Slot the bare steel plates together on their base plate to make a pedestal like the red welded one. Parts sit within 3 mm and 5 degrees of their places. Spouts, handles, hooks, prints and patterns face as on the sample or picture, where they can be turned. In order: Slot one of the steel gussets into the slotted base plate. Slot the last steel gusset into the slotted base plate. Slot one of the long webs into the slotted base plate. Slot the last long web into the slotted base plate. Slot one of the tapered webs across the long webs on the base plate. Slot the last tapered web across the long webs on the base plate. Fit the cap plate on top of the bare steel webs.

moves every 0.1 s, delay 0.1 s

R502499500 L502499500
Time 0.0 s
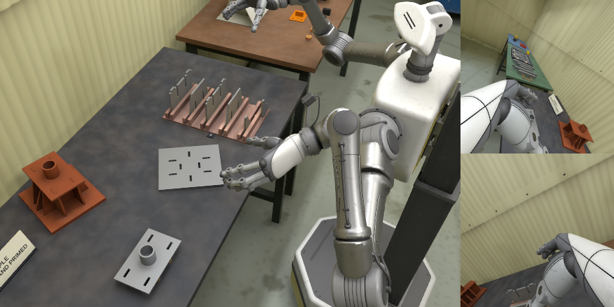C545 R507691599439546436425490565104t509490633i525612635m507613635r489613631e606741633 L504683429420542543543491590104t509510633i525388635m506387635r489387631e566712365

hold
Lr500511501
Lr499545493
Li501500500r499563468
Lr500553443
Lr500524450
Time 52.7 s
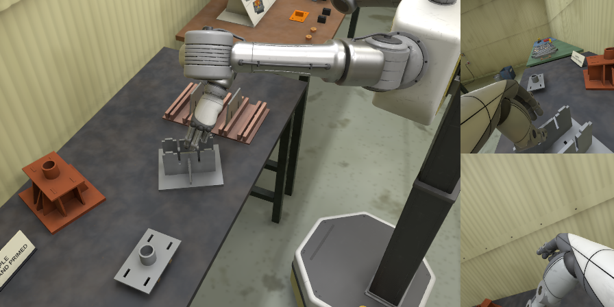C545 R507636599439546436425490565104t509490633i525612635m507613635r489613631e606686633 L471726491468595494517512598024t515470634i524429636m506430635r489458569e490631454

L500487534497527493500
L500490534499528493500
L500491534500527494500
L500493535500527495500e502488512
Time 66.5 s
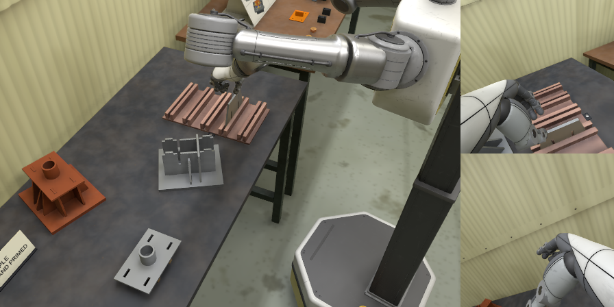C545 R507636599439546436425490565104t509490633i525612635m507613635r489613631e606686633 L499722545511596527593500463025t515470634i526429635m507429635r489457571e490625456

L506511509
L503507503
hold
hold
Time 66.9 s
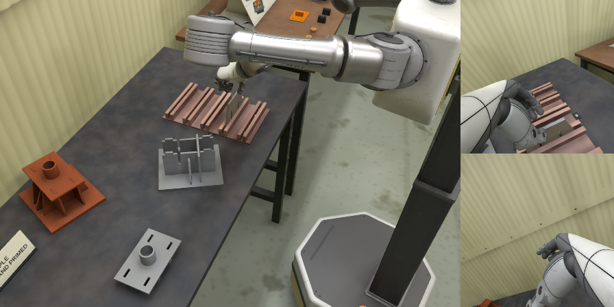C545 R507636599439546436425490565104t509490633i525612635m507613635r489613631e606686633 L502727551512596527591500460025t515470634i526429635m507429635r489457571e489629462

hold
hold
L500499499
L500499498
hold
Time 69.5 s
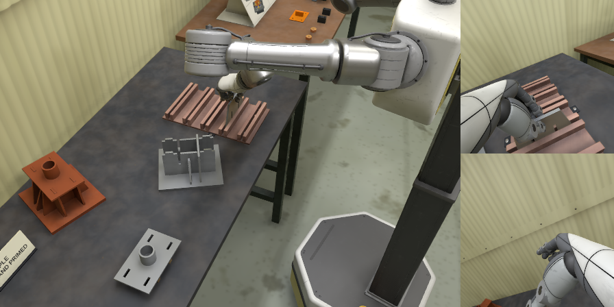C545 R507636599439546436425490565104t509490633i525612635m507613635r489613631e606686633 L502738552512596527591500460000t517459634i524443635m507443635r489456565e488639466

Lt503467484r500499497
L501497499t503467484
Lt503467484r500499498
Lt503467484i497516493
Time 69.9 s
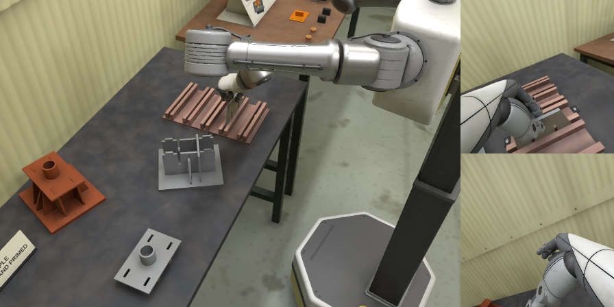C545 R507636599439546436425490565104t509490633i525612635m507613635r489613631e606686633 L502738552512596527591500460000t517459634i524443635m507443635r489455562e488638466

Lt503468484r500498499
Lr500503502
hold
hold
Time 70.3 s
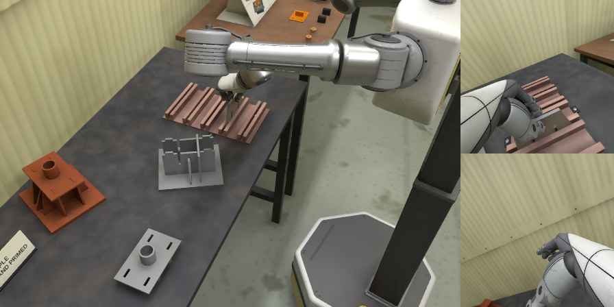C545 R507636599439546436425490565104t509490633i525612635m507613635r489613631e606686633 L502738552512596527591500459000t517459634i524443635m507443635r489456562e488638466

Lr500503501
hold
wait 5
L502494500
L502489500
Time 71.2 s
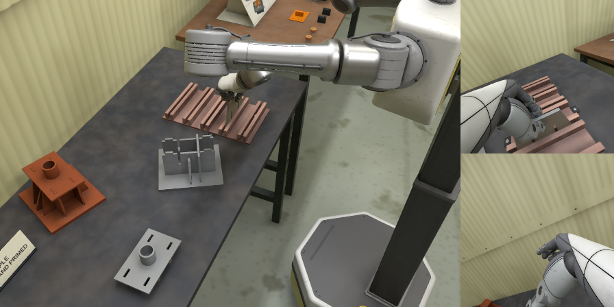C545 R507636599439546436425490565104t509490633i525612635m507613635r489613631e606686633 L502738552512596527591500459000t517459634i524443635m507443635r489460563e488638466

L501481499e502484501
L501475498
L497467492499498500500
L492464485500496500500
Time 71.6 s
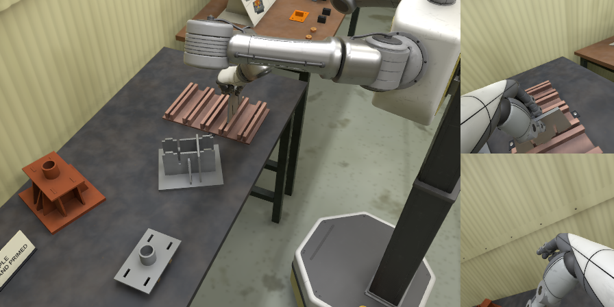C545 R507636599439546436425490565104t509490633i525612635m507613635r489613631e606686633 L502730552512596527592500460000t517459634i524442635m507444635r489460563e489633465

L485467476500494500500
L479471468500491501500
L476476463500489501500
L475481461500489501500e510486462
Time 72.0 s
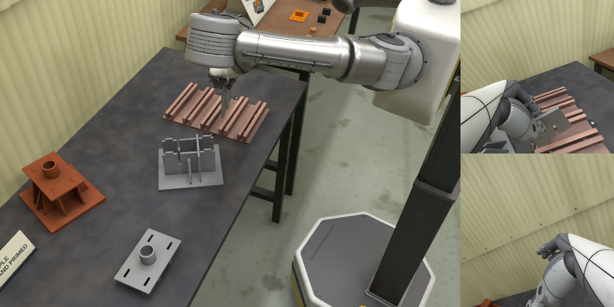C545 R507636599439546436425490565104t509490633i525612635m507613635r489613631e606686633 L494716541508596529596501470000t517459634i524442636m507444635r489460563e491622452

L475484461500490501500e512488464
L475487461500490501500e513492464
L474489460500489501500e514495465
L473490460500489501500e515495468
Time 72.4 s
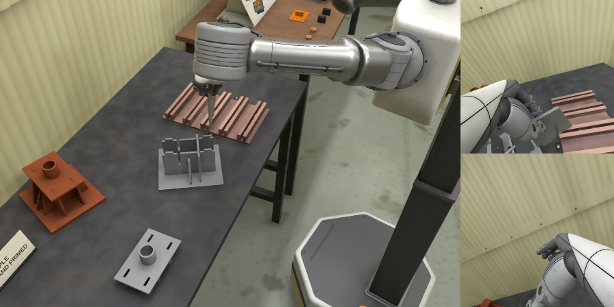C545 R507636599439546436425490565104t509490633i525612635m507613635r489613631e606686633 L482711524502595530599502486000t517459634i524442636m507444635r489460563e497617434

L473493460499489501500
L474496459499490501500
L474499460500490501500
L475502461500490501500
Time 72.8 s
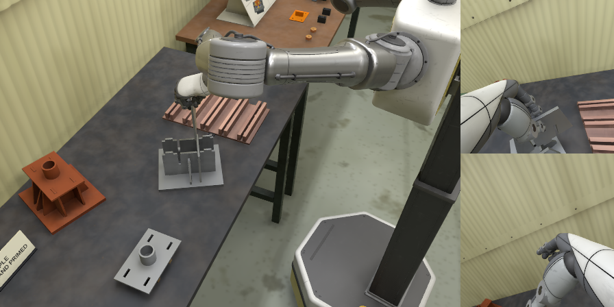C545 R507636599439546436425490565104t509490633i525612635m507613635r489613631e606686633 L470709506496595530600503502000t517459634i524442636m507444635r489460563e504616419

L479507468499493501500
L484510476499496501500
L491510486
L498508494
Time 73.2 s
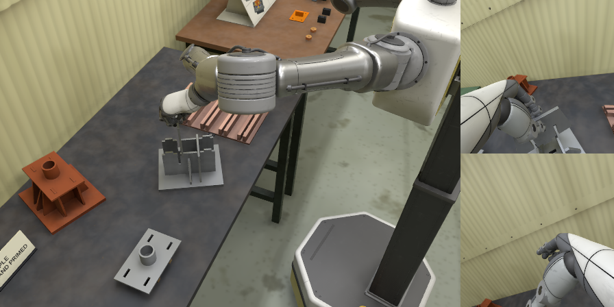C545 R507636599439547436425490565104t509490633i525612635m507613635r489613631e606686633 L460713494493596529599504511000t517459634i524442636m507444635r489460563e508618411

L501503499
L502499500
hold
hold
L502498500
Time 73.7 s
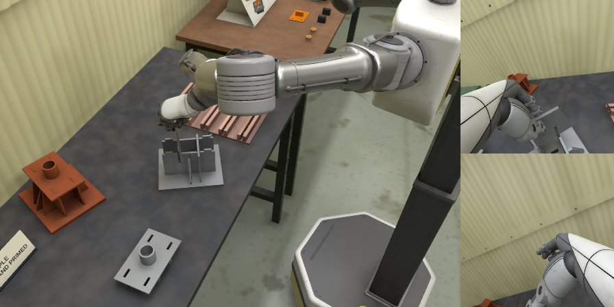C545 R507636599439546436425490565104t509490633i525612635m507613635r489613631e606686633 L460715493493596528599505511000t517459634i524442636m507444635r489460563e508619411

hold
L502498501
L502498502
L502498501
hold
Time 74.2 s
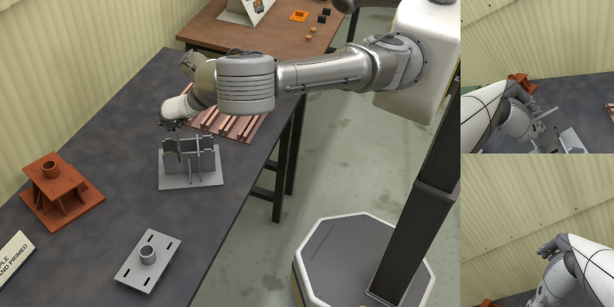C545 R507636599439547436425490565104t509490633i525612635m507613635r489613631e606686633 L460716493493596528599505511000t517459634i524442636m507444635r489460563e507620411

hold
L502500500501504503500
L502503500502508504500e500501500
L502502500501506503500
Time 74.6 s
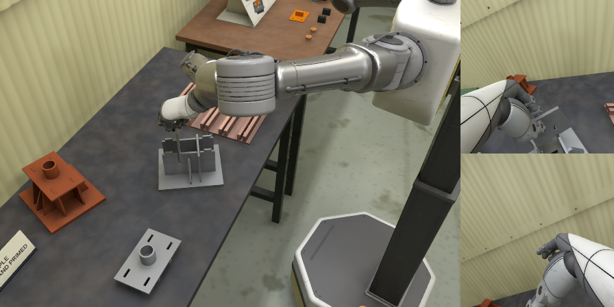C545 R507636599439546436425490565104t509490633i525612635m507613635r489613631e606686633 L460716493491595530600507507000t517459634i524442636m507444635r489460563e508620411

L501500501
L502503501
L502506500
L502513500
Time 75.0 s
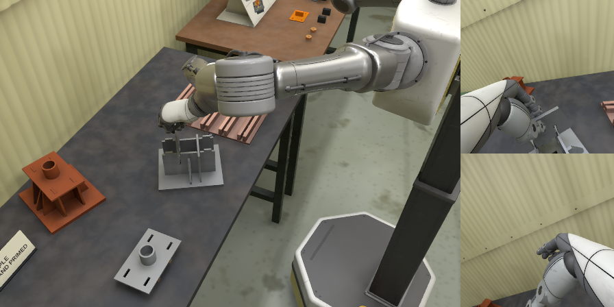C545 R507636599439546436425490565104t509490633i525612635m507613635r489613631e606686633 L460719493491595531600508503000t517459634i524442636m507444635r489460563e507620411

L501520500
L501522500
L502520500
L502521500
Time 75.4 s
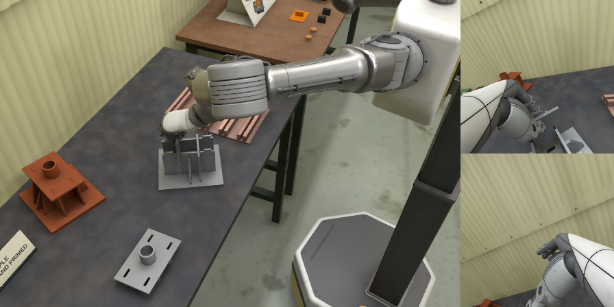C545 R507636599439547436425490565104t509490633i525612635m507613635r489613631e606686633 L460728493491595531600508503000t517459634i524442636m507444635r489460563e504624414

L502524500
L502520500
L502513500
L502508500e495506508
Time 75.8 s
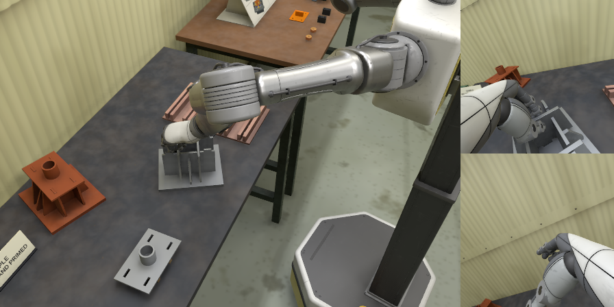C545 R507636599439547436425490565104t509490633i525612635m507613635r489613631e606686633 L460738493491595531600508503000t517459634i524442636m507444635r489460563e501630418

L502506500e495504509
L502502500
L502501500
L501501500500500500500
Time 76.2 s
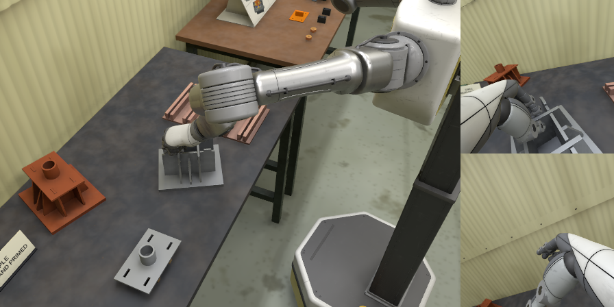C545 R508636599439546436425490565104t509490633i525612635m507613635r489613631e606686633 L460740493491595531600509503000t517459634i524442636m507444635r489460563e500632419

hold
Lt505476489i498513494m498512493
Lt502492497i499504498m499504498
L502499500t500501500i500499500m501500500
Lm501499500
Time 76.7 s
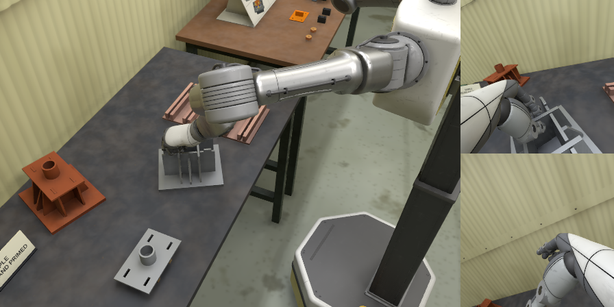C545 R507636599439546436425490565104t509490633i525612635m507613635r489613631e606686633 L460740494491595531600509503001t517460634i523441635m505443635r489460563e500632419

Li500499500m501499500
Lt500500499i500499500m500499500
Lt500502500i500497500m501497500
Lt499503500i500495500m501494500r500499502
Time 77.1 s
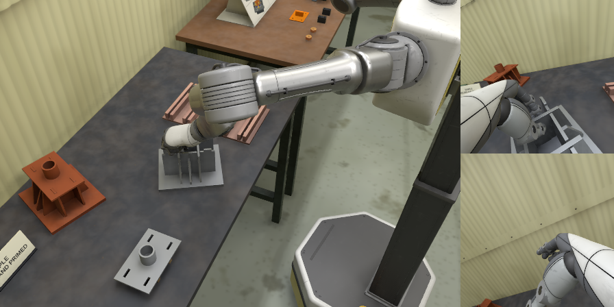C545 R507636599439546436425490565104t509490633i525612635m507613635r489613631e606686633 L460740493491595531600509503005t517461633i523439636m507441635r489460563e500632419

L502489498t499504500m500493500r500499503
L503474496t499507500i501494500m500492500r500499505
L502467488499500500500t499509500i502492500m499491500r500498505
L500470478498500499500t498510501i502490500m500490501r500498504
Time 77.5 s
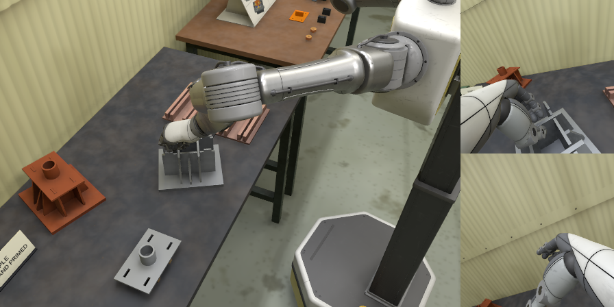C545 R507636599439546436425490565104t509490633i525612635m507613635r489613631e606686633 L460733492491595530600509503018t516467634i524433636m507433635r489459567e502629417

L497477468495499499500t498511501i501489500m500489501
L495484462493499498500t498511500i500489500m500489500r500499502
L493489458491499497500t498511500i500489500m500489500
L493492455490498497500t498511500i500489500m500489500
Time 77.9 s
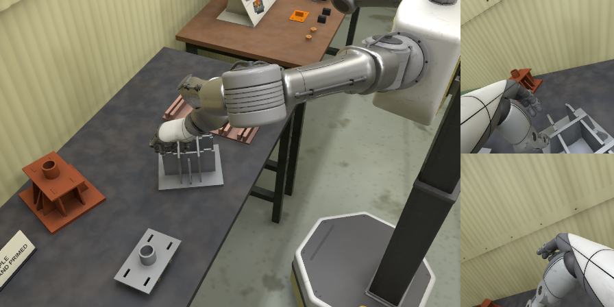C545 R507636599439546436425490565104t509490633i525612635m507613635r489613631e606686633 L458725477493597523600507504045t513480634i525419636m507419636r489457571e511622406

L493494454490498498500t499506500m500493500
L493496455490498498500
L493498454489498498500
L493500454489499498500
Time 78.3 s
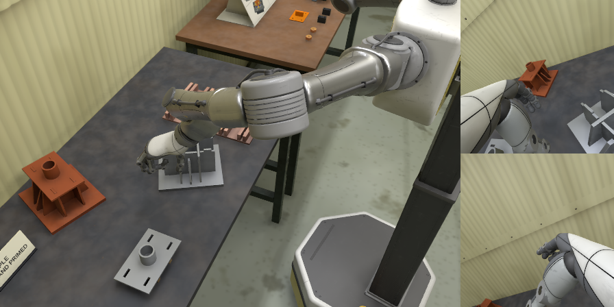C545 R507636599439546436425490565104t509490633i525612635m507613635r489613631e606686633 L454723457496600507600504506061t512488634i525411636m507410636r489456571e519620397

L493502454489499498500
L493503455489498498500
L493505455490498498500
L493507455490498498500
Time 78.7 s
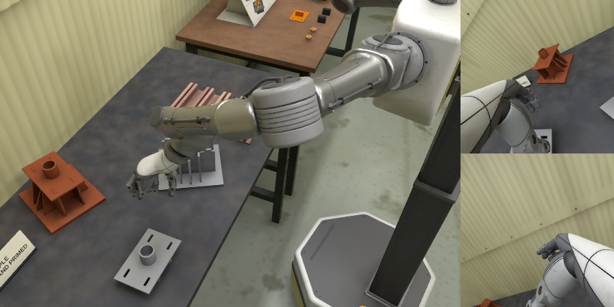C545 R507636599439546436425490565104t509490633i525612635m507613635r489613631e606686633 L451725436499600491600502508061t512488634i525410636m507410636r489456571e524620393

L493510457490498498500
L494512459490498499500
L496514465492499499500
L498516473495500500500
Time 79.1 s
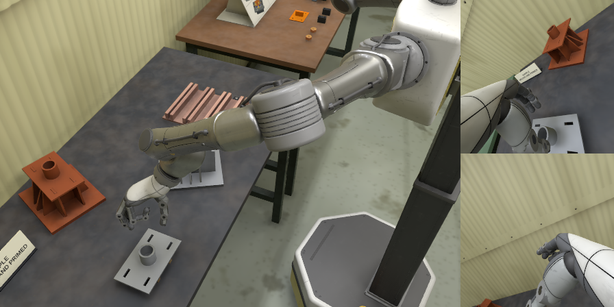C545 R507636599439547436425490565104t509490633i525612635m507613635r489613631e606686633 L447730417502597477600500510061t512488634i525410636m507410636r489456571e524621392

L499514482
L500511491
L501506497
hold
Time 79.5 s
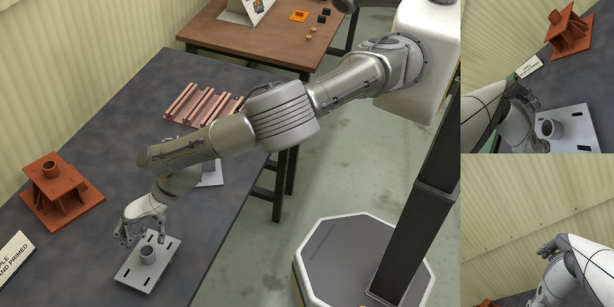C545 R507636599439547436425490565104t509490633i525612635m507613635r489613631e606686633 L446736410502597475600500510061t512488634i525410636m507410636r489456571e522623393

L502499500
hold
Lt500498500m500501500
L501502499500499499500t501494500i500504500m500504500
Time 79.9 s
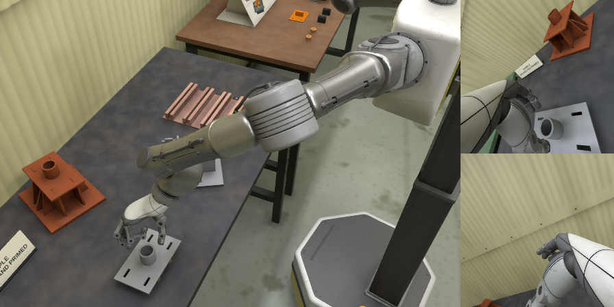C545 R507636599439546436425490565104t509490633i525612635m507613635r489613631e606686633 L446736410502597475600501510061t512488634i525410636m507410636r489456571e522623394

L502508499499499499500t501494500i500505500m500505500
L502514498t501495500m500505500e486506511
L502519497t501496500i500505500m500505500e484507513
L501518498t501496500i500505500m500506500
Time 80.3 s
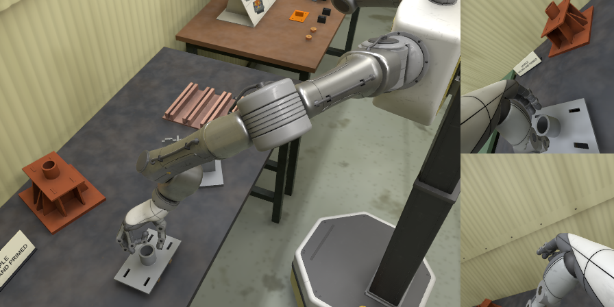C545 R507636599439546436425490565104t509490633i525612635m507613635r489613631e606686633 L447741409503597474599500511050t513482634i525415636m507416636r489456571e519624396

L502515498t501496500i500505500m500505500
L502508498t501496500i500506500m500506500
Lt501496500i500506500m500506500
Lt500499500i500506500m500506500
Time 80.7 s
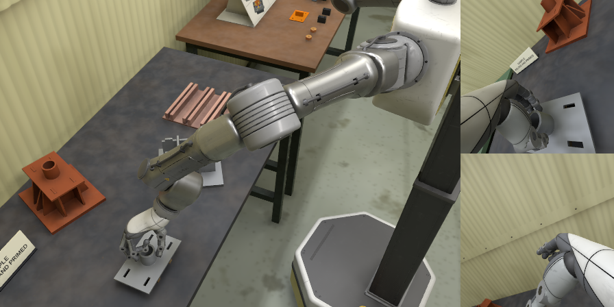C545 R507636599439547436425490565104t509490633i525612635m507613635r489613631e606686633 L447747408503597474599499511039t514477634i525422636m507423636r489456571e515627399

Lt500501500i500506500m500502500
Lt501492498i500504499m500504498
L502499501t502477494i499509497m499510496r500500497
Lt504465489i498514495m499515494
Lt504464488i498516495m499516494r500500497
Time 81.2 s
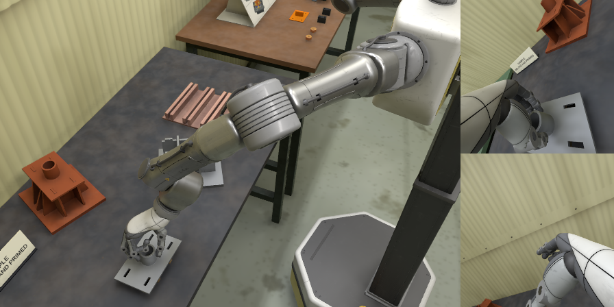C545 R507636599439547436425490565104t509490633i525612635m507613635r489613631e606686633 L447747408503597474599500511033t514476634i526426635m507426635r489456570e515627399

Lt504465488i498517495m500517493r500500497
Lt503466488i498518495r500500497
Lt503466488r500500497
Lt503466488r500499497
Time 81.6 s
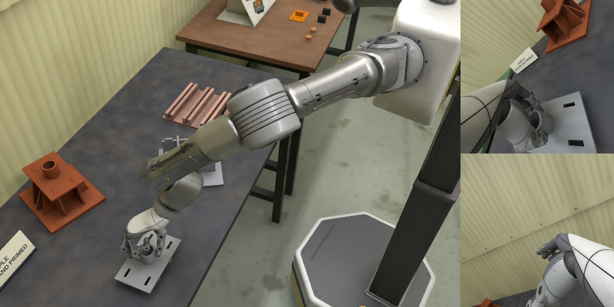C545 R507636599439546436425490565104t509490633i525612635m507613635r489613631e606686633 L447747408503597474599500511032t514474634i526426635m507426635r489456566e515627399

L501498500t503466488r500499497
Lt503466488r500499497
L501497500t503465488r500499497
Lt503465488
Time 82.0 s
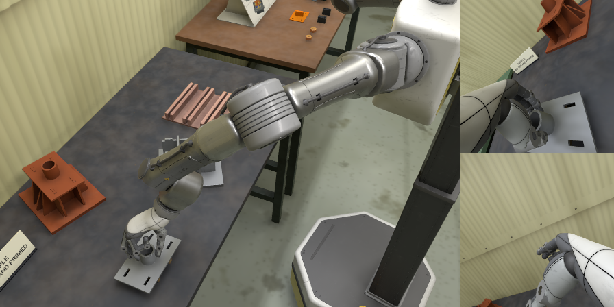C545 R507636599439546436425490565104t509490633i525612635m507613635r489613631e606686633 L447747408503597474599500511032t514475634i526426635m508426635r489455562e515627399

Lt503465488r500499498
Lt503465488r500499499
Lr500503502
Lr500503502
Lr500503502
Lr500503501
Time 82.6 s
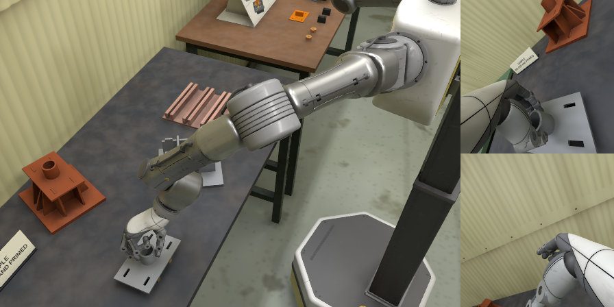C545 R507636599439547436425490565104t509490633i525612635m507613635r489613631e606686633 L446747408503597474599500511032t514475634i526426635m508426635r489457562e515627399

Lr500502501
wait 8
L502497501
hold
hold
L502493500
L502487500
L502480501
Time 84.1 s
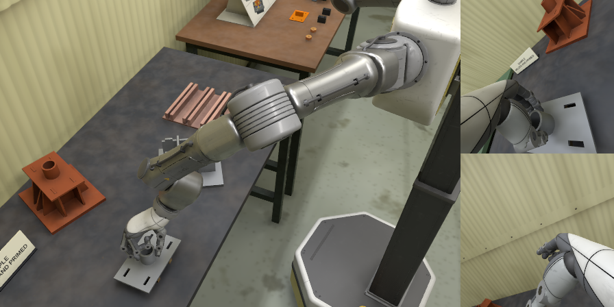C545 R507636599439547436425490565104t509490633i525612635m507613635r489613631e606686633 L447746408503596474599500511032t514474634i526426635m508426635r489459563e515626399

L502475503
L504465510500503500500
L506460521500506500500
L510463532500511500500
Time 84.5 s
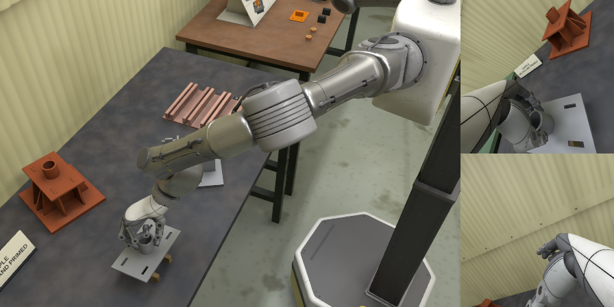C545 R507636599439547436425490565104t509490633i525612635m507613635r489613631e606686633 L447735410502596474600500508032t514474634i526426635m508426635r489459563e521623394

L512469541500516500500
L513475546500518500500
L513479548500518500500
L514483550501518500500
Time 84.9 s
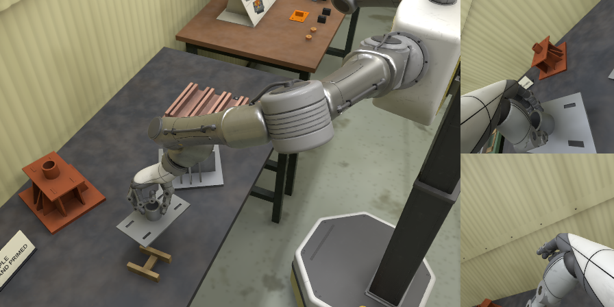C545 R507636599439546436425490565104t509490633i525612635m507613635r489613631e606686633 L451724428496596473599500484032t514474634i526426635m508426635r489459563e528619390

L514485550501519500500
L515487550500519500500
L515489550500518500500
L514491552500518499500
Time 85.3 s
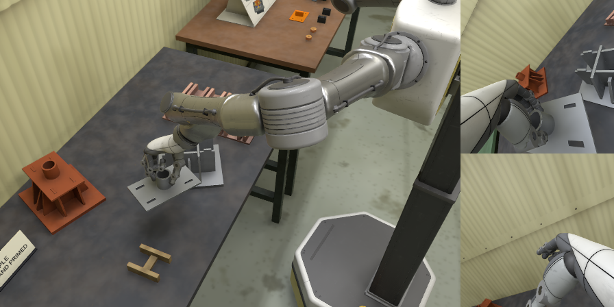C545 R507636599439547436425490565104t509490633i525612635m507613635r489613631e606686633 L457719449489596475591500458032t514474634i526426635m508426635r489459563e526619391

L514492551500518499500e480496520
L514494551501519500500e479498522
L514495551501519500500e478498524
L516501550500518500500e475501527
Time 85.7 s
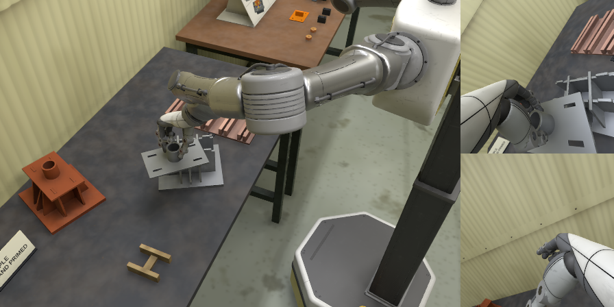C545 R507636599439547436425490565104t509490633i525612635m507613635r489613631e606686633 L462717471483596479576499435032t514474634i526426635m508426635r489459563e519618398

L514503549501516500500e474502530
L513508541501511500500
L510511531500506500500
L507511519
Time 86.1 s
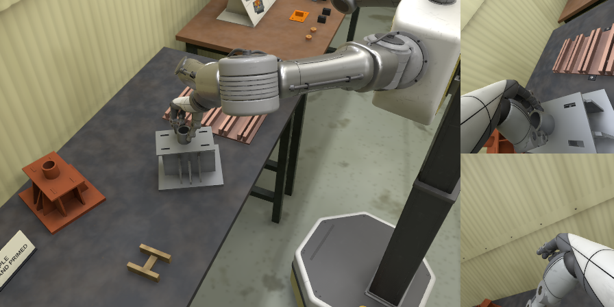C545 R507636599439547436425490565104t509490633i525612635m507613635r489613631e606686633 L467721491479596483561499421032t514474634i526426635m508426635r489459563e509618409

L504508509
L503503502501500500500
hold
hold
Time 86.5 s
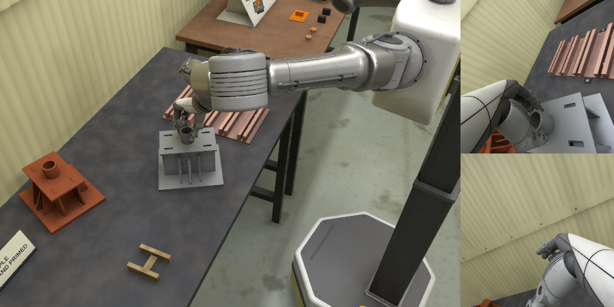C545 R507636599439547436425490565104t509490633i525612635m507613635r489613631e606686633 L468725494480597484560499420032t514474634i526426635m508426635r489459563e505621415

hold
hold
hold
L502497500
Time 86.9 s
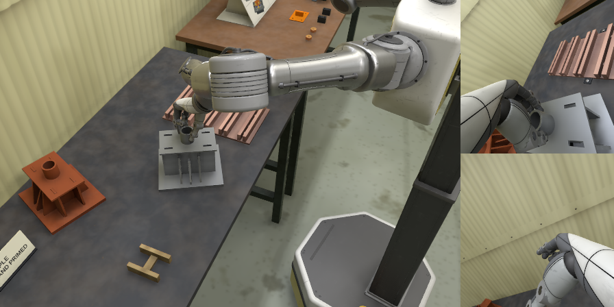C545 R507636599439546436425490565104t509490633i525612635m507613635r489613631e606686633 L468725494480597484560499420032t514474634i526426635m508426635r489459563e505621415

L502498500
hold
hold
hold
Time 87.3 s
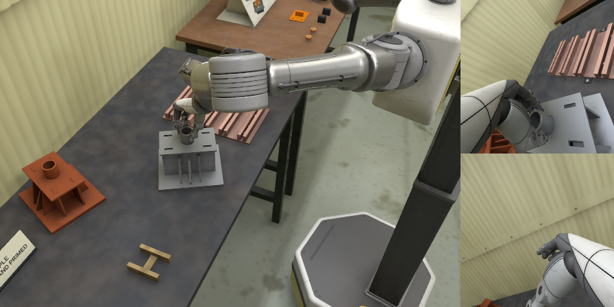C545 R507636599439547436425490565104t509490633i525612635m507613635r489613631e606686633 L467725494480597484560499420032t514474634i526426635m508426635r489459563e505621415

L502498499501501500500
L502499499502501499500
L502500499
L502499500
L502499500
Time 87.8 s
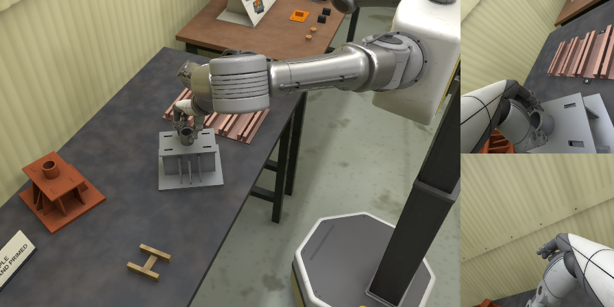C545 R507636599439547436425490565104t509490633i525612635m507613635r489613631e606686633 L467726494480597486559500419032t514474634i526426635m508426635r489459563e505621414

L502500501
L503503501
L502504500
L502502500
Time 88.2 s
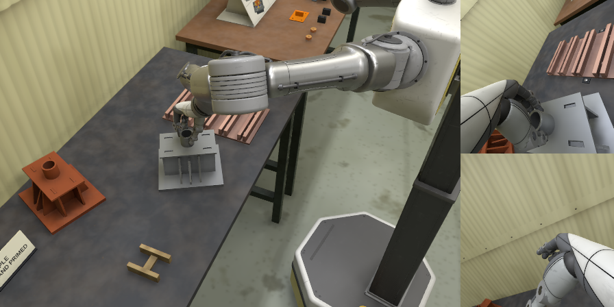C545 R507636599439546436425490565104t509490633i525612635m507613635r489613631e606686633 L467728494481597486559500419032t514474634i526426635m508426635r489459563e504622415

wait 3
L502500500t503482496i499509498m499509497
L502499500t500499500i500500501m500501500
L502498500t500501500i500499500m500499500
hold
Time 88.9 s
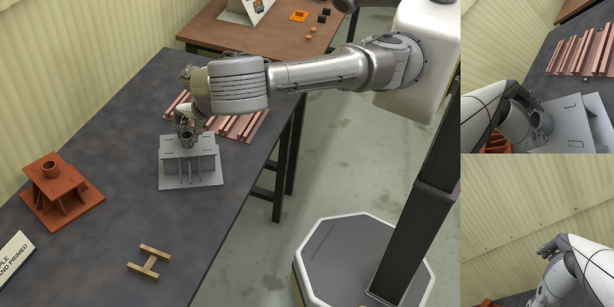C545 R507636599439546436425490565104t509490633i525612635m507613635r489613631e606686633 L467729494480597486559500419034t514475634i527425636m507426635r489459563e504623415

L501498500t500500499i500499499m500499499
L502495500m500499500
L503483501t499504500i500495500m500495500
L505470502t499507500i499493500m500493500r500499504
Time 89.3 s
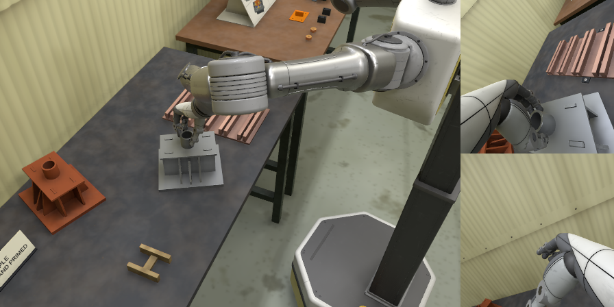C545 R507636599439547436425490565104t509490633i525612635m507613635r489613631e606686633 L468727494481597486559500419038t514477633i527423635m508423635r489459563e504623415

L507459501t499509500i499490500m500490500r500499505
L509455499t499508500i499490500m499490500r500499505
L512457498r500498504
L513463497i500497500r500499503
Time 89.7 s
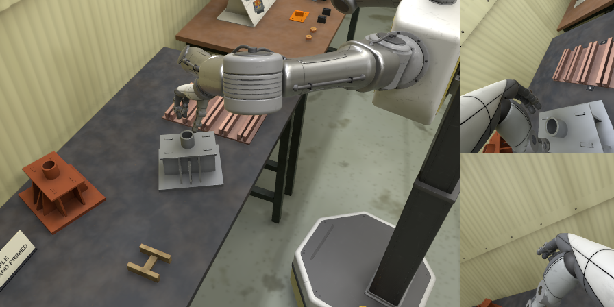C545 R507636599439546436425490565104t509490633i525612635m507613635r489613631e606686633 L470710494480597486559501419059t512487634i526412635m507412635r489458568e510617408

L512474497r500499502
L509484498
L505492500
hold
